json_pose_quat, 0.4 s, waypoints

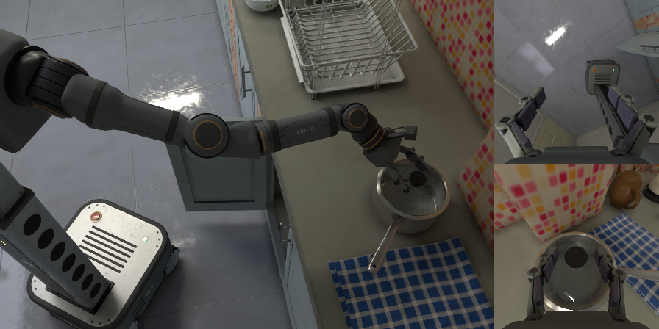R 347 -927 539, 0 -82 -58, -100 0 0, 66. L 402 336 704, 0 0 -100, 0 -100 0, 106. Camera -321 -836 1477, 48 26 -84, 43 -90 -3
{"right": {"position": [0.347, -0.927, 0.539], "rotation": [0.327, 0.629, -0.626, 0.325], "gripper": 0.066}, "left": {"position": [0.402, 0.336, 0.704], "rotation": [0.001, -1.000, 0.000, 0.001], "gripper": 0.106}}

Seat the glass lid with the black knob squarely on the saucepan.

{"right": {"position": [0.347, -0.929, 0.548], "rotation": [0.328, 0.624, -0.629, 0.327]}, "left": {"position": [0.402, 0.336, 0.703], "rotation": [0.000, -1.000, 0.000, 0.000]}}
